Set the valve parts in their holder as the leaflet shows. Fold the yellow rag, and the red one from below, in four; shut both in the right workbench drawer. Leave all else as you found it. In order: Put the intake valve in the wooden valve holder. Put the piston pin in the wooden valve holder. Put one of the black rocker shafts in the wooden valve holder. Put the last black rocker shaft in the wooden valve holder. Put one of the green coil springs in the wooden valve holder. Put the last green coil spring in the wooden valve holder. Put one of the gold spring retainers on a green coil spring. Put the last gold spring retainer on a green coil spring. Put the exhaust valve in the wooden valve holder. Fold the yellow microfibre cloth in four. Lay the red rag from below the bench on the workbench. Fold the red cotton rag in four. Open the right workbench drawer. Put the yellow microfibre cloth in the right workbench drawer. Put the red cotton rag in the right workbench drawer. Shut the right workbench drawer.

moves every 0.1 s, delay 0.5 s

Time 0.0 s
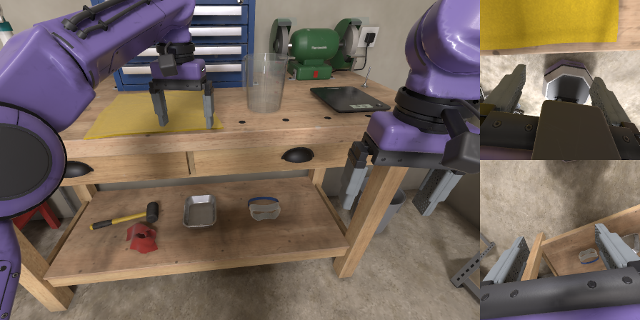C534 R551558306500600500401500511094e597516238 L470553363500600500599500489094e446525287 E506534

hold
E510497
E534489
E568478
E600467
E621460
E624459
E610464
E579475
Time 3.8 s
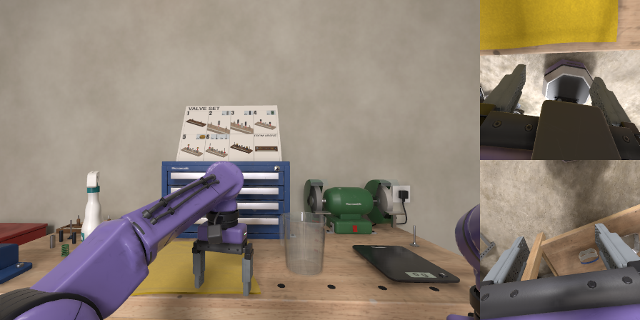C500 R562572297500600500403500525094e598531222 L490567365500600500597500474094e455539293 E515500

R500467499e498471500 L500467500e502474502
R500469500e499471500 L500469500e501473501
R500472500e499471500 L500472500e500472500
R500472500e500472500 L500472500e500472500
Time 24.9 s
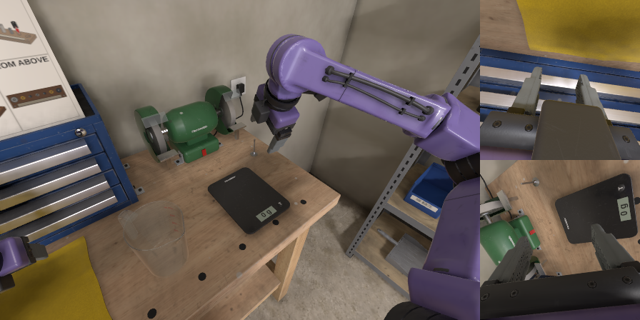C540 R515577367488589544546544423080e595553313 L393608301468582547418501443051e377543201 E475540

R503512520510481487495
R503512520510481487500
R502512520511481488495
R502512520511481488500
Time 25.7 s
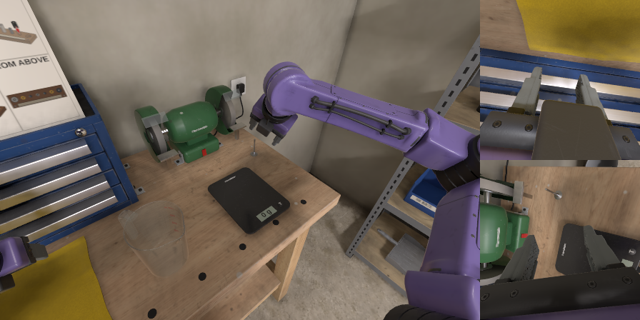C540 R516584380491581558583538459060e596558314 L393608301468582547418501443051e377543201 E475540

R502512520510481487495
R502512520511481487500
R501512519510482488496
R501511517509483489500
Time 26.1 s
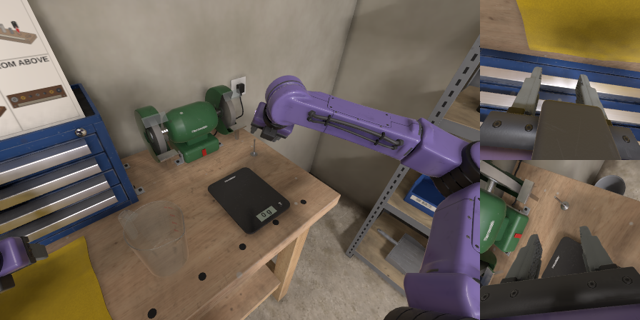C540 R517588386489575565594529483050e597562315 L393608301468582547418501443051e377543201 E475540

R501509515508485490500
R501507512507488492500
R501505508505492494500
R500503505503495497500
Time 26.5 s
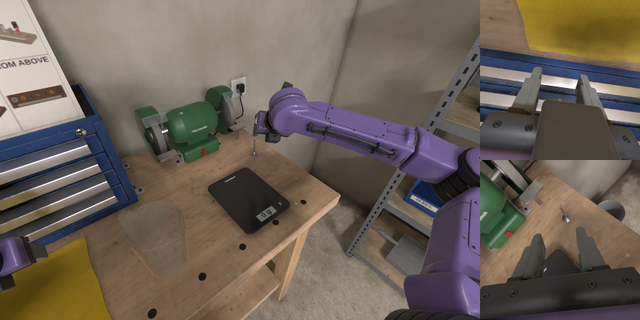C540 R517593394485569571599513509041e599566314 L393608301468582547418501443051e377543201 E475540

hold
hold
hold
hold
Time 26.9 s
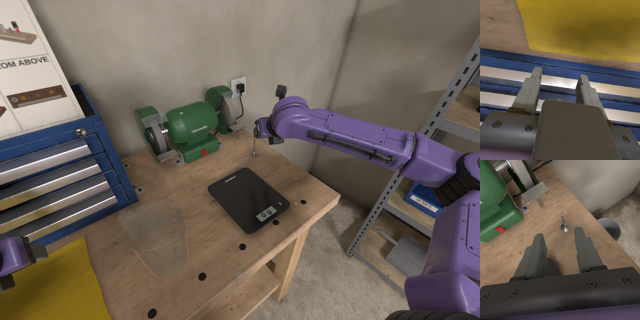C540 R517596398481565574597501524041e600567314 L393608301468582547418501443051e377543201 E475540

R499505504500500500497
R498511509
R496520517
R495526523500501500496
R494530527
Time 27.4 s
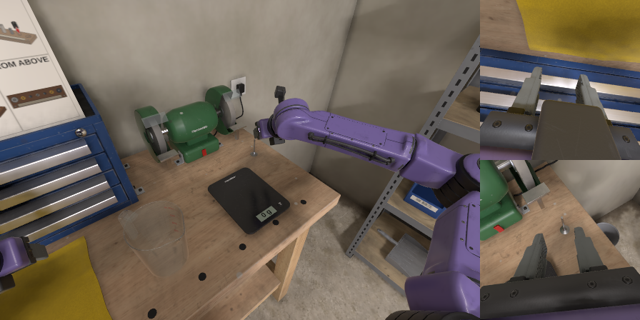C540 R517596399480564574596500526041e600568314 L393608301468582547418501443051e377543201 E475540

R493532528500500500496e483509513
R493532529500500500500
R493531529500500500497
R494528527
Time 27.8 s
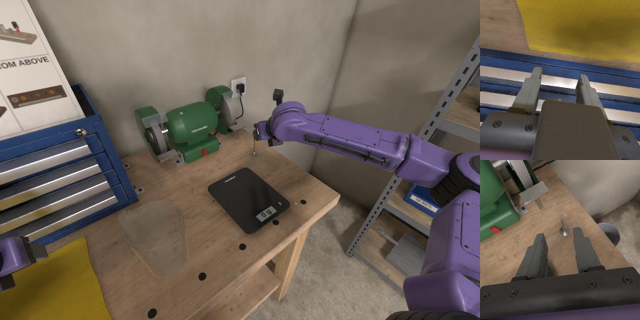C540 R517600403480564574596500526034e598568315 L393608301468582547418501443051e377543201 E475540

R494524523
R495518518
R496512513
R498507508
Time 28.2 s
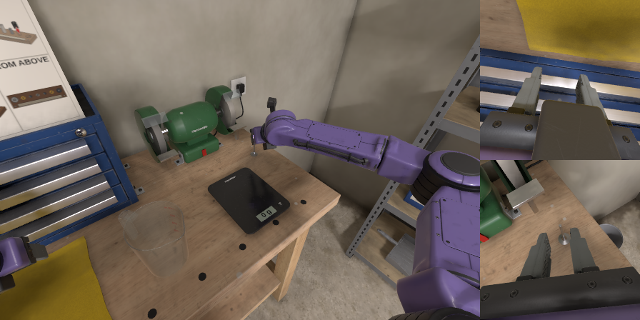C540 R514612413480565574597500526027e591571320 L393608301468582547418500443051e377543201 E475540

hold
hold
hold
R500500500500500500493
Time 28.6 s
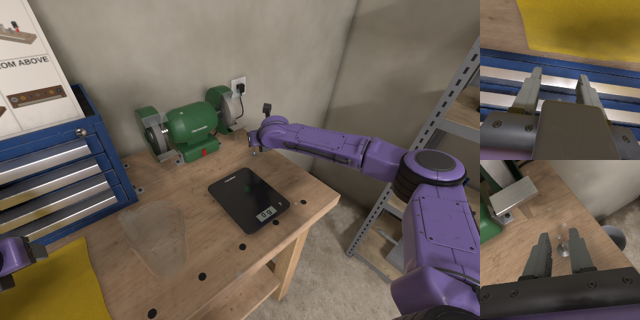C540 R512618419480565574597500526027e586572323 L393608301468582547418500443051e377543201 E475540

hold
R499499500500499500493
hold
R500499500500500500495
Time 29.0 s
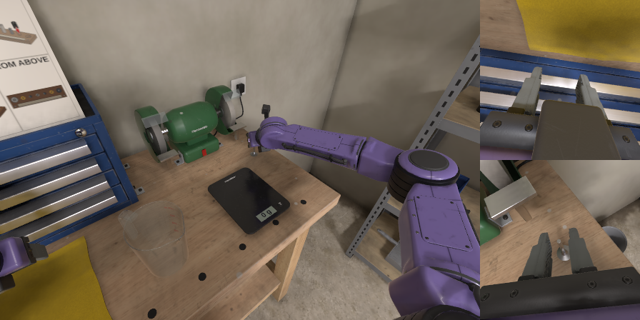C540 R512620421480564574597500526027e584573324 L393608301468582547418501443051e377543201 E475540

hold
R500500500500500500497
R500500500
hold
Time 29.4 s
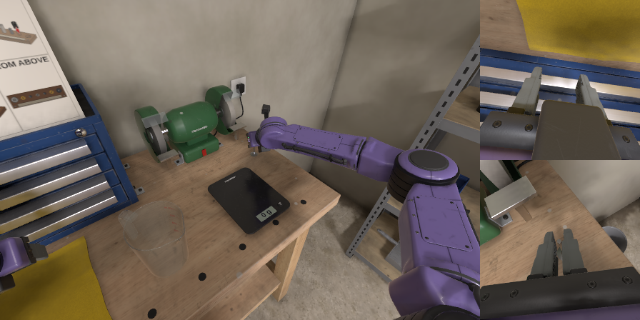C540 R512620421480564574597500526013e584573324 L393608301468582547418501443051e377543201 E475540

hold
R500494500 L499498497499497499500
R500487500500500500504 L499496495498493498500e499501500
R500476499 L497493491497488496500e499501500
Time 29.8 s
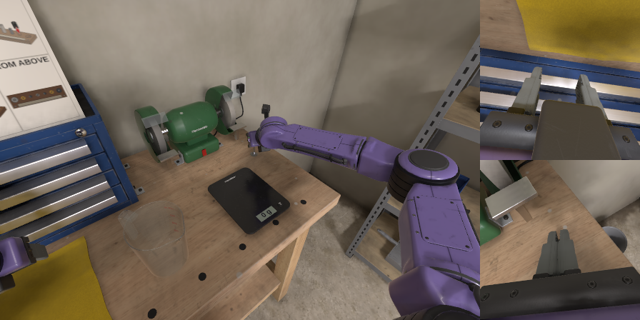C540 R512620421480564574596500526004e584572324 L393608301468582547418501443051e377543201 E475540

R501469499 L497491487497484494500e501499500
R500465497 L496490485496481493500e502496500
R500466494 L496489484496480493500e501498501
R499469489 L496489484495480493500e500500502
R499473484500499500500 L496489484495480493500e500501502
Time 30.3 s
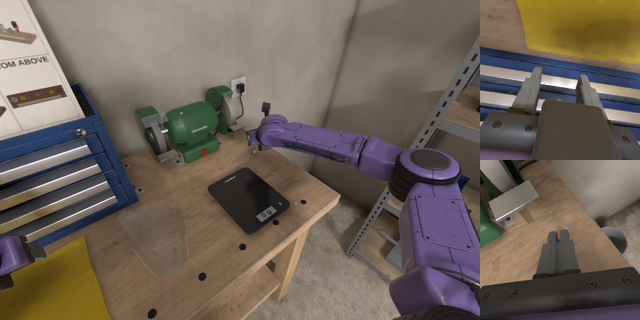C540 R512616421480564574596500526004e585571324 L393607300466583544422501438051e377543201 E475540

R498477478500498500500 L497489484495480493500e501497501
R498480472500497500500 L497489484496480493500e502497501
R498482468500496500500 L497488485496480493500e501497501
R497485466500496500500 L497489485496480493500e502496501
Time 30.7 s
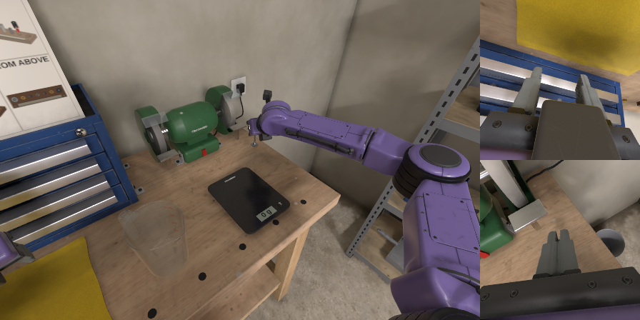C540 R512605419480564574596500526004e586568323 L391603295465588533437504422051e377543201 E475540

R496485465500496500500 L497489485495479493500e501497501
R497486465500497500500 L497489484495480493500e502497501
R497486465500497500500 L498489484495480493500e502497500
R497486465500496500500 L498489485496480493497e501498499
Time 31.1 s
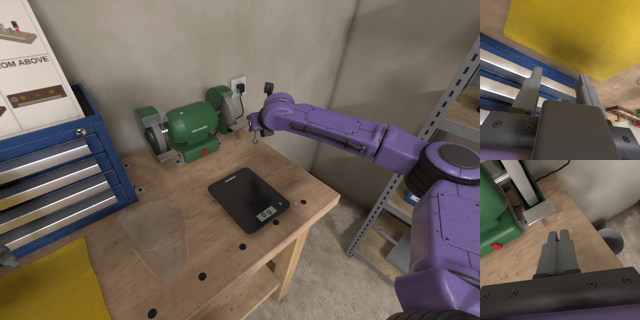C540 R512599412478564574596500529004e589566321 L391600290466591522454504411051e378542201 E475540

R497486465499496500500 L499490486497480493500e499502498
R497485465499496500500 L499491487499479494500e497506496
R497486465499496500500 L500492487501479494500e496509494
R496485464500496500500 L500493488502479495496e496510493
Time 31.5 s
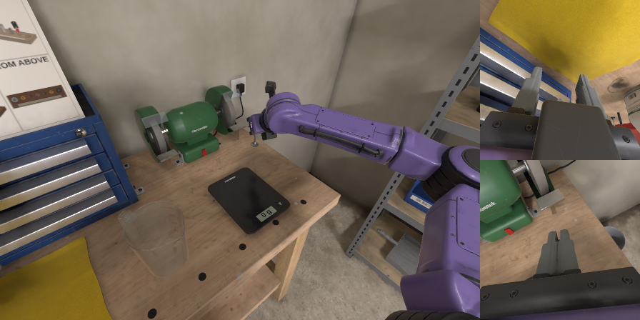C540 R511593399475564573594500533004e596566316 L389596285471595509479502402051e378542200 E475540

R496486464 L500493488502479494500e496510493
R497485464500497500500 L500492488502479495500e496511493
R497486465499497500500 L500492489502479494500e496511493
R497485465499496500500 L500493489502480495496e496512493
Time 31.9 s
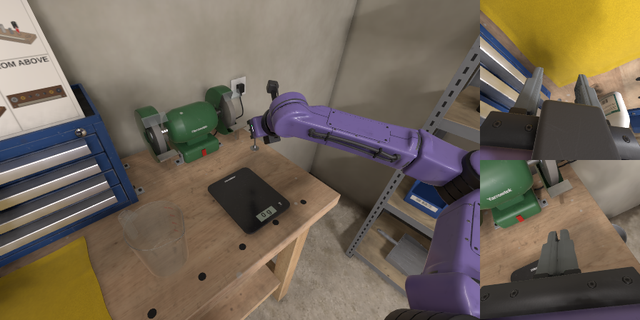C540 R510589389472564572593500537004e600565313 L389593281476597501499501400048e378542200 E475540

R497486465499496500500 L500493489502480494500e496512493
R497486465500496500500 L501493489502479494500e496512493
R497486465500496500500 L501493489502479494500e496513492
R497485465500496500500 L500493489502479495496e497512492
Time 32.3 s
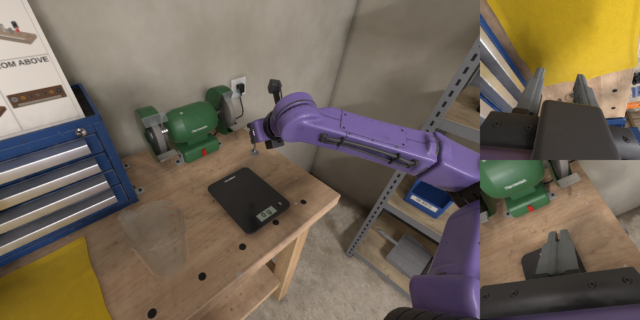C540 R509584378469564571592500540004e603565310 L389590277482598499524503403044e376546197 E475540

R497485465 L500492489502479495500e498511491
R497485465500497500500 L500492489502480495500e499510491
R497487468500497500500 L500493490502481495500e499509492
R497489472499497500500 L500494491501484495500e499509493
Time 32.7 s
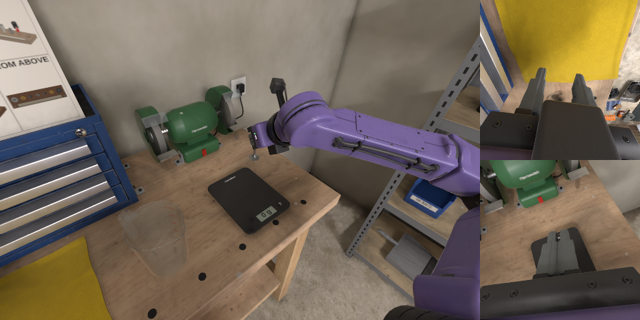C540 R508579365465564569589500545004e606565307 L389588273490600498549503413040e375551194 E475540

R498491479 L500495494501487496500e499507495
R498494485499498500500 L500497496501491498497
R499497491 L500498498500495499497
hold
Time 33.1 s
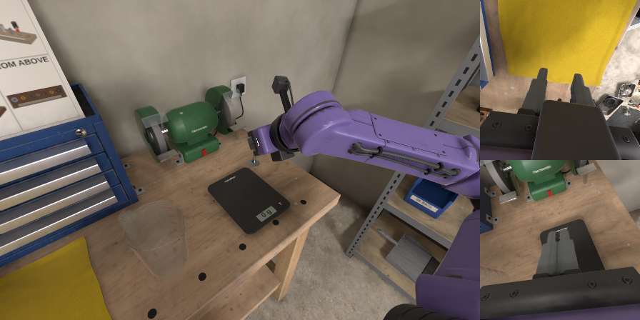C540 R507574353463563568588500548004e607563305 L389585269496600499568502426036e374555191 E475540

hold
hold
hold
hold
